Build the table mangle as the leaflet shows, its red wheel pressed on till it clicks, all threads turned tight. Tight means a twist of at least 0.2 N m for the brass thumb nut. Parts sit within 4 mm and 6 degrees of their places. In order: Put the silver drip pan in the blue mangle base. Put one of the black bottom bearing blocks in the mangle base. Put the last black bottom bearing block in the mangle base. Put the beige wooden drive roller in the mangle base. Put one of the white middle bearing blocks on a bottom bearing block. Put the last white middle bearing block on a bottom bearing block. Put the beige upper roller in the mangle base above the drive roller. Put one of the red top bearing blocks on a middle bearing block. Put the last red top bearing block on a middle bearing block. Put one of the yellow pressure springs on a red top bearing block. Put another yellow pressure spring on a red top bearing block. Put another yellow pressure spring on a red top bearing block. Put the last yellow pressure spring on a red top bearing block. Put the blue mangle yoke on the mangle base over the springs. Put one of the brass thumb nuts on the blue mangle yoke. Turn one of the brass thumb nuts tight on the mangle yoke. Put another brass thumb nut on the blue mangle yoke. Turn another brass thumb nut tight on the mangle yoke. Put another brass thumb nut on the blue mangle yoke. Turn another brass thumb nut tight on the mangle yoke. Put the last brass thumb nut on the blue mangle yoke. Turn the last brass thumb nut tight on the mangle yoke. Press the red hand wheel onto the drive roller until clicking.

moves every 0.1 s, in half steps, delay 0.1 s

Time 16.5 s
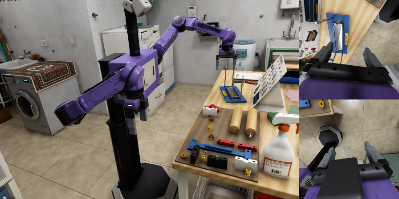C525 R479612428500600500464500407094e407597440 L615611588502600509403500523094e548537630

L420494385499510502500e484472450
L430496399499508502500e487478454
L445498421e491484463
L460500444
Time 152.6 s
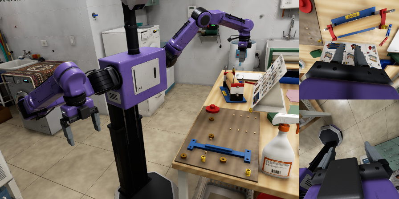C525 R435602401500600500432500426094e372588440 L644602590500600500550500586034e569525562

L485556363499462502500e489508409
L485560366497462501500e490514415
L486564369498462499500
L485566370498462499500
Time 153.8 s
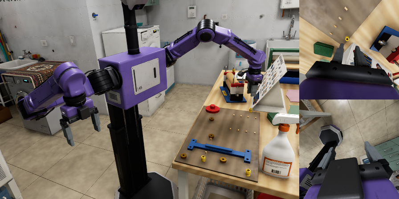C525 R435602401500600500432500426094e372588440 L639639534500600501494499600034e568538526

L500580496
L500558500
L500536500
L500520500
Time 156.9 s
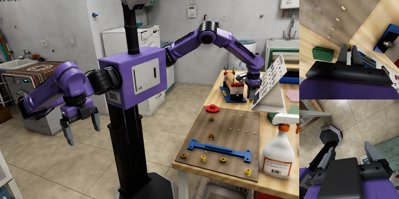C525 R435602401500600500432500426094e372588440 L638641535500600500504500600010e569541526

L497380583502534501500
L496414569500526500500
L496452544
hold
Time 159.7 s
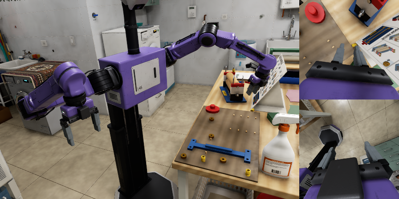C525 R435602401500600500432500426094e372588440 L637634533488592537595500531031e570544524

L508532493519548504500
L509532496518548501500
L510532499518548501500
L512532500519548499500
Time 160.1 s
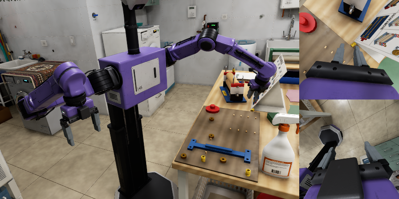C525 R435602401500600500432500426094e372588440 L639639532497588548600500506031e569548519

L511532501519548499500e475524463
L511532504518548496500
L513532505518548496500
L512532507517546494500
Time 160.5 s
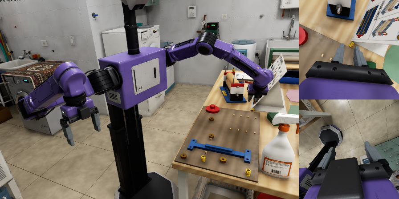C525 R435602401500600500432500426094e372588440 L641644532511583555598500480031e566552514

L512532507515540494500
L511534509512532495500
L510534510506522497500
L508534511504512497500
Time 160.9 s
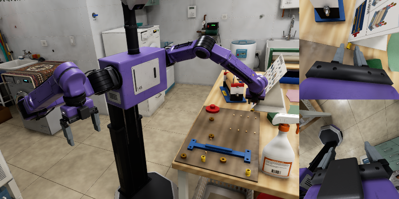C525 R435602401500600500432500426094e372588440 L643649533525577558591500459031e562555509

L506528510
hold
L503508504
hold
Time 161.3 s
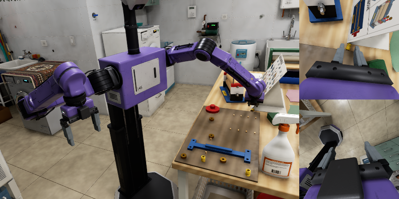C525 R435602401500600500432500426094e372588440 L643653535528577558590500456031e563558508

L500502500
hold
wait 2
L502516505
L505530512
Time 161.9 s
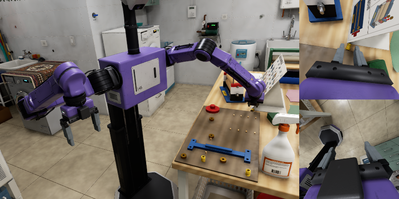C525 R435602401500600500432500426094e372588440 L643654535528577558590500456031e563559508

L507546516500498500500
L509548517
L508542514
L505532512
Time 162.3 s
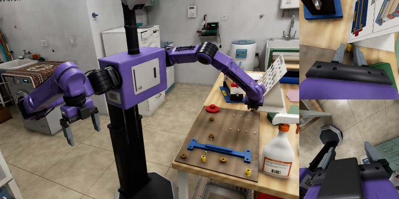C525 R435602401500600500432500426094e372588440 L644660537527577558590500457031e565563509

L505520507
L502514505
hold
hold
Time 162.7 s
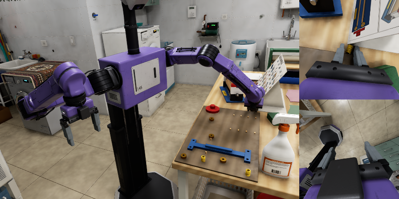C525 R435602401500600500432500426094e372588440 L645664538528577558590500457031e567566510

hold
L500500500500500500479
hold
hold
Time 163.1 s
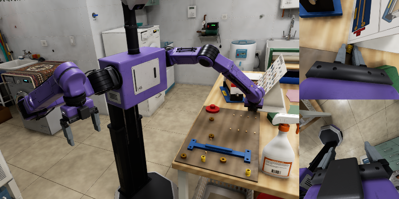C525 R435602401500600500432500426094e372588440 L645664538528577558590500457016e567567510

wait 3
L498498499
L499496497
L497490496
L497484496
L497474494
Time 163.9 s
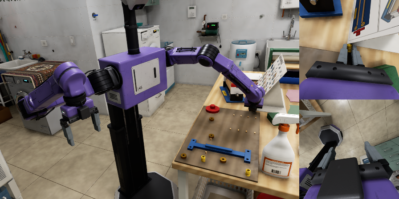C525 R435602401500600500432500426094e372588440 L645663538528577558590500457016e567566510

L495468493
L494468490496500503500
L492472486490500506500
L486476483481500510500
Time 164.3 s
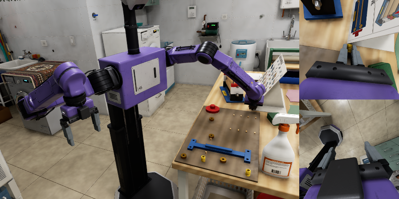C525 R435602401500600500432500426094e372588440 L644659536528577557590500457016e565563509

L479480479472500514500
L472484473464500519500
L463486468459500521500
L459490463456500521500e519430561
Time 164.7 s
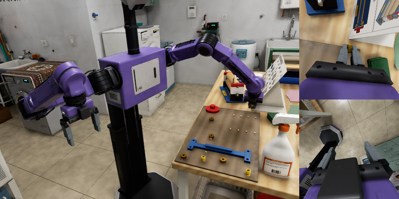C525 R435602401500600500432500426094e372588440 L641656533521587545590500457016e566554514

L457492462456500521500
L455494461455500523500
L455494461455500523500
L454494463455500523500
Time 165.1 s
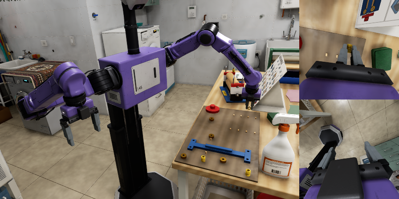C525 R435602401500600500432500426094e372588440 L634654527511597523590500457016e569543524

L454496463455500523500
L454496463455500523500
L454498463455500523500
L454498463455500523500
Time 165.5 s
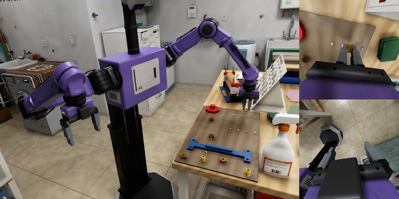C525 R435602401500600500432500426094e372588440 L627654521499600499590500457016e574537538

L454498463455500523500
L453498465455500523500
L453498465455498523500
L453500465455498523500
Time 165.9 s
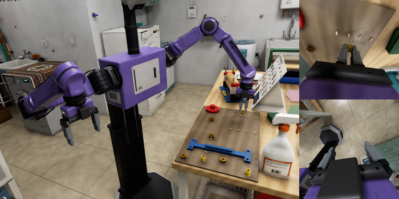C525 R435602401500600500432500426094e372588440 L620653515487596475590501457016e579537554

L453500465453500522500
L455502466453500522500e525550587
L456504468456500521500e521556581
L461508471462500518500e518556567
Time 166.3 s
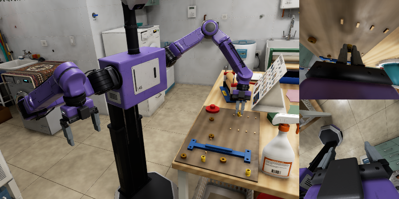C525 R435602401500600500432500426094e372588440 L612654509476585452590501457016e583542569

L464512475469500515500e515552552
L471520482
L479526488
L488522493
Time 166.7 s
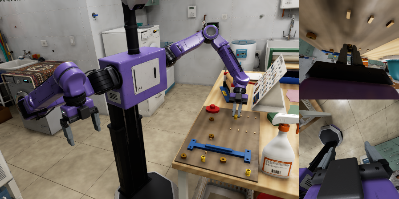C525 R435602401500600500432500426094e372588440 L607656505470574439590500456016e585551577

L495514497
hold
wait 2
L500502500499500502500
L500504500496500503500
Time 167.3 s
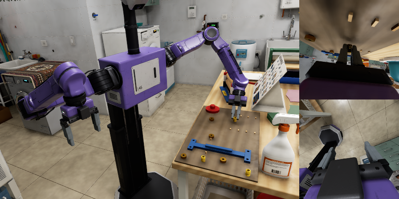C525 R435602401500600500432500426094e372588440 L606658505470573439590500457016e586553577

L500512500493500505500
L502520501488500505500
L502518501
L503514504492500502500
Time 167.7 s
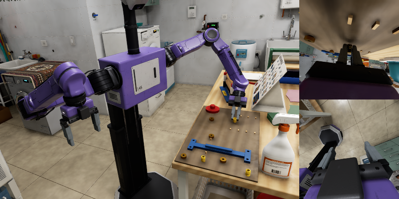C525 R435602401500600500432500426094e372588440 L606660505469571437590501456016e587556579

hold
L500502500497500501515
hold
hold
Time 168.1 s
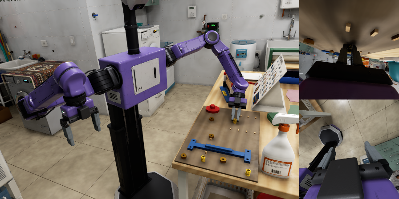C525 R435602401500600500432500426094e372588440 L606661505468568434590500456027e587559580

hold
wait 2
L499484502
L500468500502500501503
L500460500509498496500
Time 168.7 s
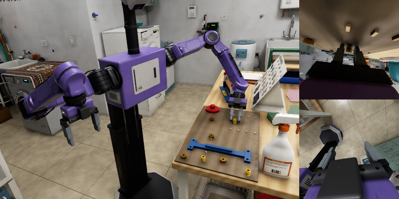C525 R435602401500600500432500426094e372588440 L606661505468568434590500456031e587559580

L502466501518498492500
L501476503528498486500
L501486503537496484500
L501490503541496479500
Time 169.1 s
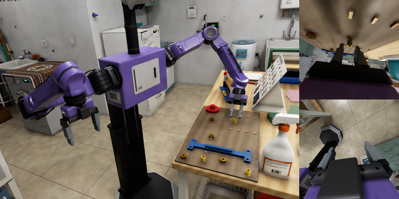C525 R435602401500600500432500426094e372588440 L606656505471574439590501457034e585551578

L503492504543496480500
L503492504544496479500
L503492504544496479500
L502492501544496479500
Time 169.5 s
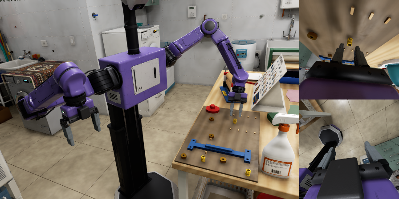C525 R435602401500600500432500426094e372588440 L606654506480588457591501460034e581539564

L500492500543496480500
L500490500545496481500
L500490500543496480500
L498490499539496483500
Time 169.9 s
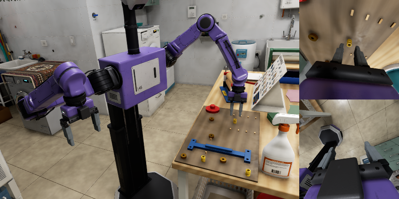C525 R435602401500600500432500426094e372588440 L607653506491597479592500462034e572531545

L497492498533496486500
L496500495e456506432
L497510494e476510457
L497512494e492510477
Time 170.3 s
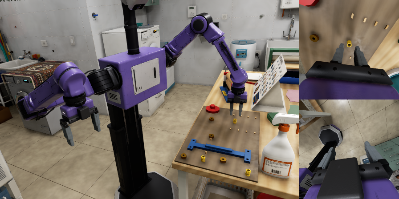C525 R435602401500600500432500426094e372588440 L606652505499600498593500464034e562529529

L499512497e500508491
Le502504497
hold
hold
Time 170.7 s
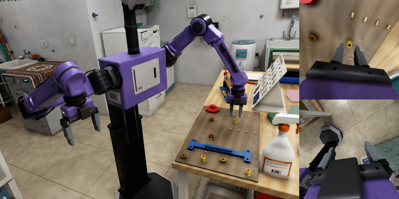C525 R435602401500600500432500426094e372588440 L606653505500600500593500464034e561531527

hold
L500514500501500498500
L500528500
L500540500
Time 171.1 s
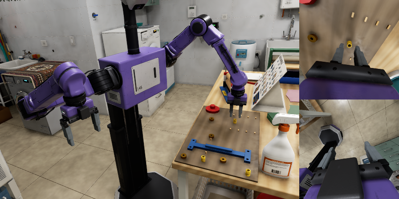C525 R435602401500600500432500426094e372588440 L606654505500600500593500464034e561531526

L500542500
L502536501
L502526501
hold
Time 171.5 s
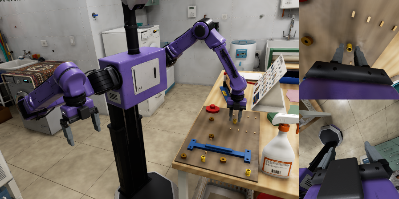C525 R435602401500600500432500426094e372588440 L606661505500600500593500464034e564535525

hold
L500502500
L500502500502500501475
hold
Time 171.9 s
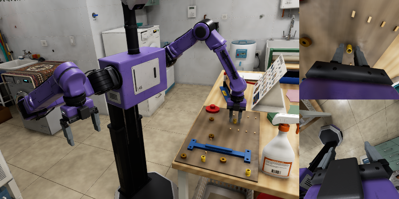C525 R435602401500600500432500426094e372588440 L606662505500600500593500464034e565536524

hold
hold
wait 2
L500480500
L501458503500496500500
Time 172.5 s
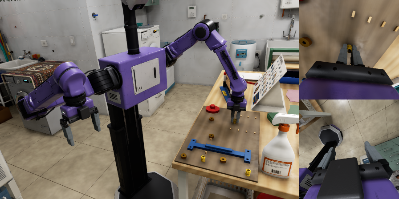C525 R435602401500600500432500426094e372588440 L606662505500600501593500464016e565537524

L503428511500490500500
L504406525500482500500
L510390547500476500500
L514384570500472500500
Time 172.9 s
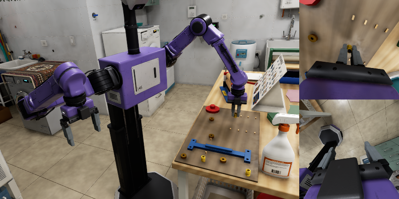C525 R435602401500600500432500426094e372588440 L607651507500600500595500470016e561531527

L519388593500472500500
L522398608499470502500
L527410620501470503500e467452564
L527420627501468503500
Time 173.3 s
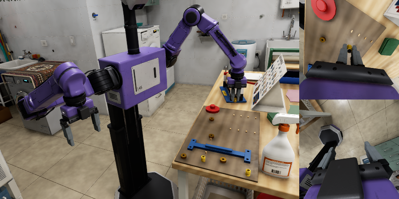C525 R435602401500600500432500426094e372588440 L610634521501600500599499485016e554519537

L529428633502470501500
L531434638502470501500
L530442643502470501500
L531448646502468501500
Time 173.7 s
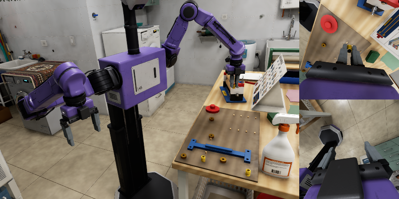C525 R435602401500600500432500426094e372588440 L614622541500600500600500501016e550514547

L531452646502468501500e501492547
L533456647502468501500e508500527
L532460648502470501500e518506512
L532464648503470499500e526512510
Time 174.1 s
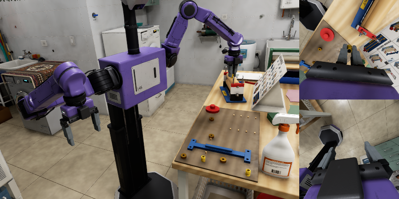C525 R435602401500600500432500426094e372588440 L619614564500600500598501519016e550512555

L532468648503470499500e534516521
L534472649503470499500e544522524
L533474651500470500500e549526536
L533476651500470500500
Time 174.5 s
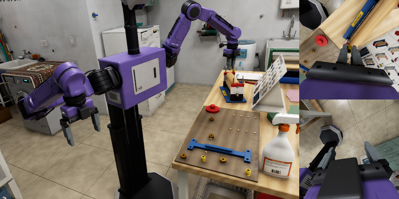C525 R435602401500600500432500426094e372588440 L624609587499600500594500534016e555514558

L533480651501470498500
L533484651503468499500
L533490651503468499500
L534494649503470499500
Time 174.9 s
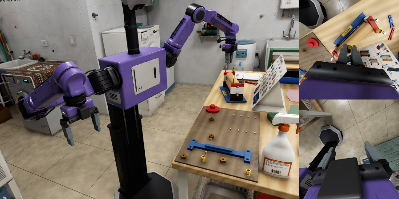C525 R435602401500600500432500426094e372588440 L629606611499600500587501550016e562519568

L530502636503474499500
L525510615503480499500
L517518580501486498500
L511522550
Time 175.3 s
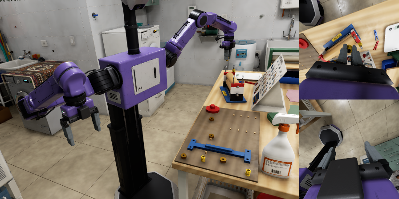C525 R435602402500600500432500426094e372588440 L633606632499600500579501561016e569527581

L507520524
L503514511
hold
hold
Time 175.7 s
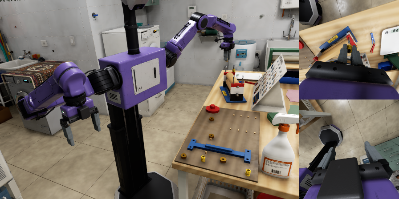C525 R435602401500600500432500426094e372588440 L634609637500600500578500563016e571531586

hold
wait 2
L499512497499500502500e508508493
L499526497e512512495
L500534500
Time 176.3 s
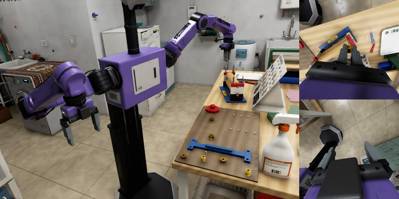C525 R435602401500600500432500426094e372588440 L634610637500600500578500563016e571532586

L500534500
L500528500
L500524500
L500522500
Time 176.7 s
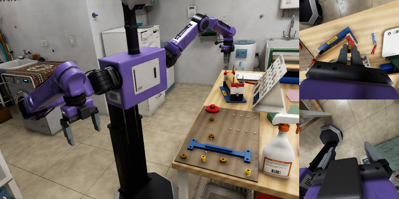C525 R435602401500600500432500426094e372588440 L634615637499600500578501563016e573534586

L500522500
L500522500
L500522500
L500522500
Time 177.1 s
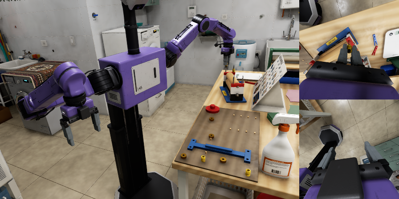C525 R435602401500600500432500426094e372588440 L634618637499600500578501563016e573535586

L498522499
L498516499
hold
hold
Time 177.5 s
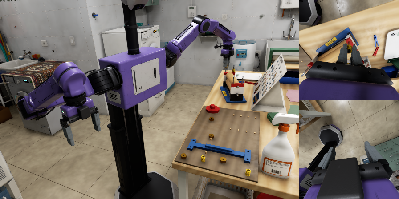C525 R435602401500600500432500426094e372588440 L634622637499600500578501563016e574536587

hold
hold
L500512500
L500526500
L500540500
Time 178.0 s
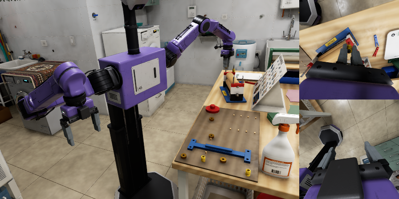C525 R435602401500600500432500426094e372588440 L634623636499600500578501563016e574536587

L500542500
L500536500
L500526500
L500516500
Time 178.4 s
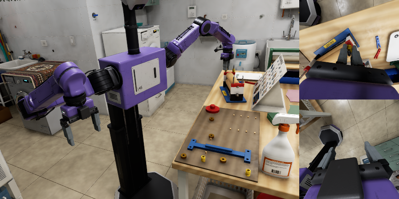C525 R435602401500600500432500426094e372588440 L634629637499600500578501563016e576539588

L500508500502500501510
hold
hold
L502500501500500500500
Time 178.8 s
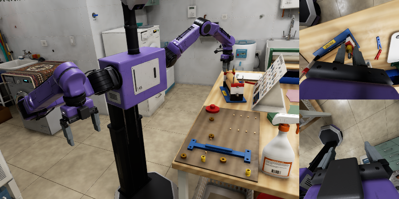C525 R435602401500600500432500426094e372588440 L634631636499600501578501563026e576540588

L500500500
hold
hold
hold
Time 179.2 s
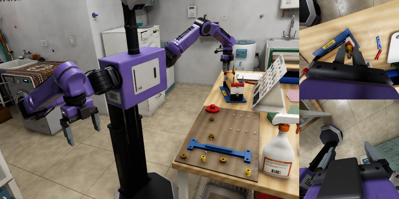C525 R435602401500600500432500426094e372588440 L634631636499600501578501563026e576540588

L500480500
L500458500
L500426500
L499402497500502500500
L494384483500506500500
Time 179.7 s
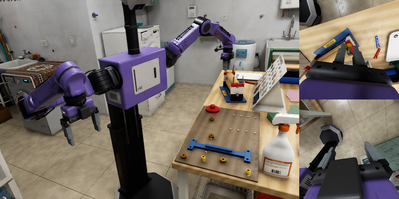C525 R435602401500600500432500426094e372588440 L634626637499600501578501563026e575537587

L485382464500512500507e464440462
L471410429500518500500e464432429
L460446395499522502500e462434403
L451484370499524502500e459438393
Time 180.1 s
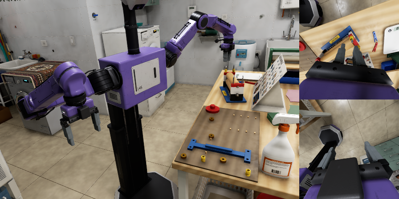C525 R435602402500600500432500426094e372588440 L632608632500600501581500559026e570528582

L445508360499524502500e453448396
L445524357499526502500e450456406
L444532359499526502500e447464413
L444538361499526502500e448470421
